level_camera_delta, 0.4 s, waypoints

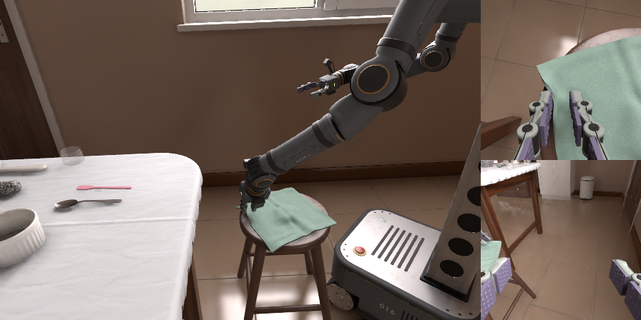R 255 336 1220, -91 26 -31, -31 5 95, 106. L 7 567 755, -14 86 50, 96 0 27, 20. Camera 1054, -2 46 89, 100 4 0

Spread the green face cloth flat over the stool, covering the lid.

R500500500500500500500 L492500495500500500503
